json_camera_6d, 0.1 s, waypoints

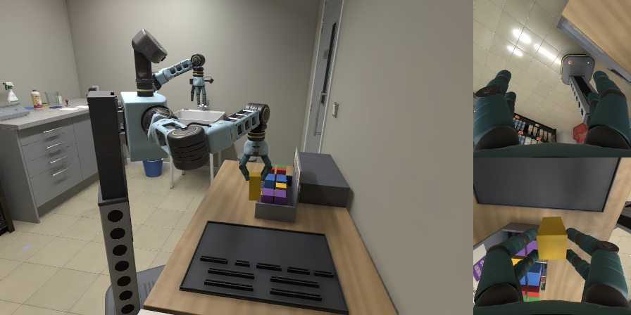R 66 63 924, 0 94 33, -100 -3 6, 37, tips 18 -27 130, 19 26 131, -19 27 131, -19 -26 131. L -222 -329 1499, -4 94 34, 42 33 -84, 112, tips 19 66 131, 19 -66 131, -19 -66 131, -19 66 131. Base. Camera 1431, 4 -94 -34
{"right": {"position": [0.066, 0.063, 0.924], "rotation": [-0.063, 0.331, -0.941, -0.998, -0.026, 0.058], "gripper": 0.037, "thumb": [0.018, -0.027, 0.130], "index": [0.019, 0.026, 0.131], "middle": [-0.019, 0.027, 0.131], "ring": [-0.019, -0.026, 0.131]}, "left": {"position": [-0.222, -0.329, 1.499], "rotation": [0.904, -0.107, 0.413, 0.424, 0.327, -0.844], "gripper": 0.112, "thumb": [0.019, 0.066, 0.131], "index": [0.019, -0.066, 0.131], "middle": [-0.019, -0.066, 0.131], "ring": [-0.019, 0.066, 0.131]}, "base": [0.000, 0.000, 0.000]}

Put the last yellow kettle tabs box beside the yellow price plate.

{"right": {"position": [0.109, 0.026, 1.010], "rotation": [-0.134, 0.327, -0.935, -0.989, 0.020, 0.148], "gripper": 0.022, "thumb": [0.018, -0.020, 0.129], "index": [0.019, 0.014, 0.128], "middle": [-0.019, 0.014, 0.128], "ring": [-0.019, -0.014, 0.128]}, "left": {"position": [-0.222, -0.329, 1.500], "rotation": [0.904, -0.107, 0.413, 0.425, 0.325, -0.845], "gripper": 0.112, "thumb": [0.019, 0.066, 0.131], "index": [0.019, -0.066, 0.131], "middle": [-0.019, -0.066, 0.131], "ring": [-0.019, 0.066, 0.131]}, "base": [0.000, 0.000, 0.001]}
